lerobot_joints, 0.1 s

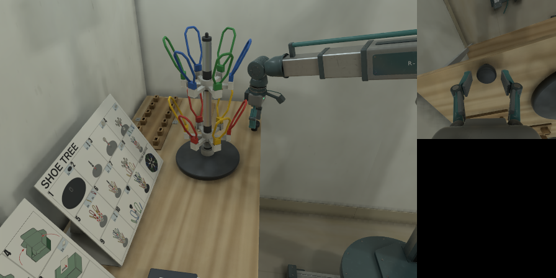R joints 26 73 105 105 0 -73 -11, 625 -283 42, 0 0 -100, 26 96 0, 60. Torso joints 705. Base. Camera 652 834 749, 12 -80 -59, -99 -14 -1
{"j1.pos": 26.2, "j2.pos": 73.0, "j3.pos": 105.3, "j4.pos": 105.4, "j5.pos": 0.1, "j6.pos": -73.1, "j7.pos": -10.9, "grip.pos": 62, "t1.pos": 705.2, "forward.pos": 0.0, "left.pos": 0.0, "turn_left.pos": 0.0}

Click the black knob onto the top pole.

{"j1.pos": 26.2, "j2.pos": 72.1, "j3.pos": 106.9, "j4.pos": 107.0, "j5.pos": 0.1, "j6.pos": -72.2, "j7.pos": -10.9, "grip.pos": 62, "t1.pos": 705.2, "forward.pos": 0.0, "left.pos": 0.0, "turn_left.pos": 0.0}
